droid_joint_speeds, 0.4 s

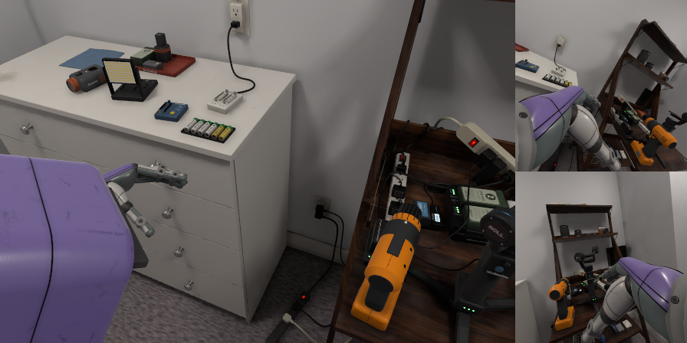R joints 16 46 104 135 98 -87 48, 313 -429 219, 70 41 -58, 69 -59 41, 96, tips 15 -12 123, 21 106 124, 4 106 125, -13 107 122. L joints 85 38 -6 136 67 -76 83, 508 73 207, 13 -91 -41, -99 -7 -14, 96, tips 15 12 123, 21 -106 124, 4 -106 125, -13 -107 122. Torso joints 169. Camera 185 -266 654, 68 33 -66, 41 -91 -3

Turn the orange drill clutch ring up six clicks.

[-0.04, 0.04, 0.18, -0.05, 0.10, -0.01, 0.01, 0.00, 0.000, 0.000, 0.000, 0.000, 0.000, 0.000, 0.000, 0.000, 0.000, 0.000, 0.000, 0.000, 0.18, 0.12, -0.04, 0.06, 0.07, 0.04, 0.15, 0.00, 0.000, 0.000, 0.000, 0.000, 0.000, 0.000, 0.000, 0.000, 0.000, 0.000, 0.000, 0.000, -0.065]
